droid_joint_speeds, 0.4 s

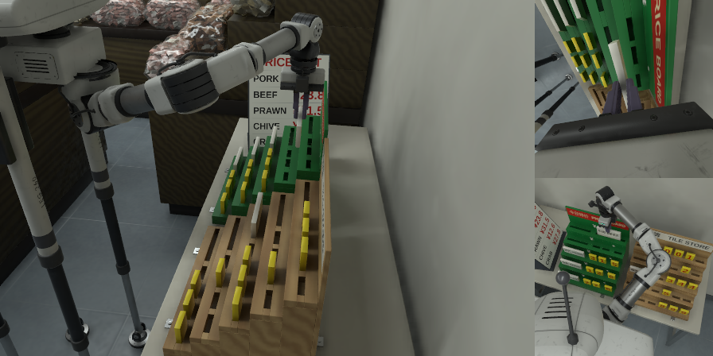R joints 34 111 -82 91 -69 97 -31, 745 134 335, 1 0 -100, 100 1 1, 11. Torso joints 686. Base. Camera 761 -900 783, -8 84 -54, 99 12 3

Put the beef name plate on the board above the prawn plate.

[-0.52, 0.01, -0.13, -0.16, -0.02, -0.06, 0.33, 1.00, 0.000, 0.000, 0.000, 0.000]
